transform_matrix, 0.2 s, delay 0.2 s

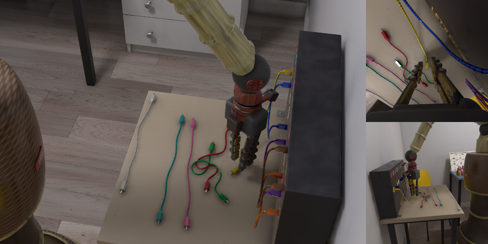R 675 95 808, -1 -1 -100, 72 -70 0, 24. Camera 603 -798 1878, -5 68 -73, 100 7 -1
matrix: 0.697 0.717 -0.013 0.675 0.717 -0.697 -0.010 0.095 -0.017 -0.002 -1.000 0.808; gripper: 0.024

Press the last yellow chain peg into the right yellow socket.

matrix: 0.695 0.719 -0.009 0.674 0.719 -0.695 -0.012 0.095 -0.015 0.002 -1.000 0.801
